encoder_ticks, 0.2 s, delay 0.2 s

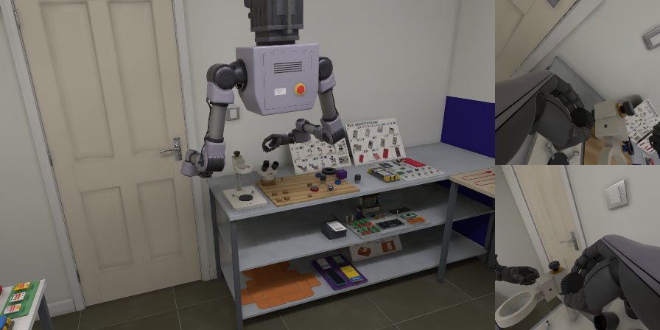R joints 3 22 88 97 -64 -27, 459 -175 1048, -12 85 -51, 90 31 30, 33, tips 15 21 124, 22 69 125, 5 69 125, -12 43 55, -28 40 51. L joints -1 10 84 79 -54 20, 465 125 984, 0 -99 -16, -92 -6 38, 32, tips 15 -23 124, 22 -69 125, 5 -71 125, -12 -43 56, -28 -40 51. Torso joints 762. Base. Camera -1319 721 1639, 87 -37 -33, -41 -91 -5
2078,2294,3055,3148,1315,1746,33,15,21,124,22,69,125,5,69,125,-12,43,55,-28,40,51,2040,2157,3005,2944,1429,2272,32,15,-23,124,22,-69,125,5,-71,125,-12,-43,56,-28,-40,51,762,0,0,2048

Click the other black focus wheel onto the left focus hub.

2056,2202,2909,3285,1412,1741,18,20,62,108,21,51,119,5,47,115,-12,42,56,-27,39,51,2182,2118,2727,3132,1325,2002,18,21,-64,106,20,-47,118,5,-49,116,-12,-42,56,-27,-40,51,762,0,0,2048
